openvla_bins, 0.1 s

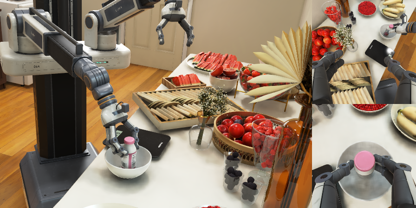R -85 139 1106, 43 90 -6, -65 26 -72, 38, tips 0 -28 145, 12 26 146, -12 28 147. L 74 -235 1314, 7 97 -23, -97 1 -22, 89, tips 0 54 146, 12 -53 147, -12 -52 147. Camera 1437, 8 -91 -41

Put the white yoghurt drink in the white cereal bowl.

128 131 129 128 128 128 47 128 128 128 128 128 128 128 128 128 128 128 128 128 128 128 182 128 128 128 128 128 128 128 128 128
